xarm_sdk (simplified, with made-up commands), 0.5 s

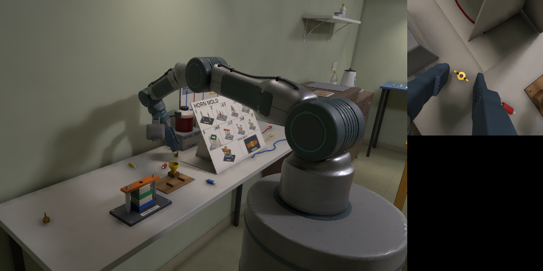R 740 -93 54, -22 -35 -91, -81 59 -3, 46. Base. Camera -284 595 542, 73 -60 -33, -62 -78 5
arm.set_servo_cartesian([740.2, -93.1, 53.7, -178.0, -24.0, -126.9])
arm.set_gripper_position(436)
base.move(0.0, 0.0, 0.0)

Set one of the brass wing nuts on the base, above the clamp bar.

arm.set_servo_cartesian([745.8, -97.9, 49.8, -175.7, -18.3, -146.9])
arm.set_gripper_position(483)
base.move(0.2, 0.0, 0.0)
